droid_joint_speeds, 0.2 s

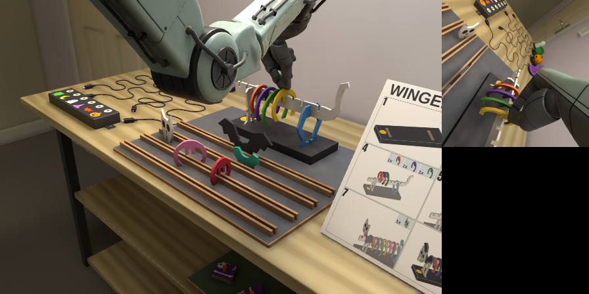R joints -30 35 76 24 -84 -72, 628 407 160, 31 -4 -95, -16 98 -9, 0, tips 19 49 148, 22 62 150, 8 52 87, -14 48 77. Torso joints 668. Base. Camera 108 -402 464, 36 82 -44, 91 -41 -1

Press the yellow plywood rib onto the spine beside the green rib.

[0.01, -0.05, -0.11, 0.01, 0.14, -0.07, 1.00, -0.003, -0.009, 0.003, 0.000, 0.007, 0.003, 0.000, 0.000, -0.009, 0.000, 0.000, -0.012, 0.000, 0.000, 0.000, 0.00]
